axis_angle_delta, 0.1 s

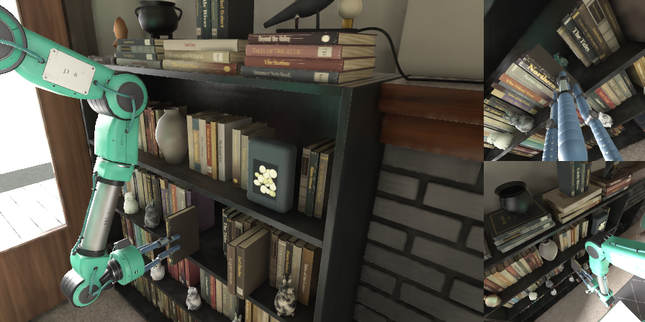R 661 16 99, 100 0 -6, 0 -100 0, 32. Camera 162 -711 715, 71 61 -36, 65 -76 1

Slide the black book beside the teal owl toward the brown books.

position: -0.5 -4.7 0.1; rotation: 0.05 -0.98 -0.19 0.6; gripper: 2.2
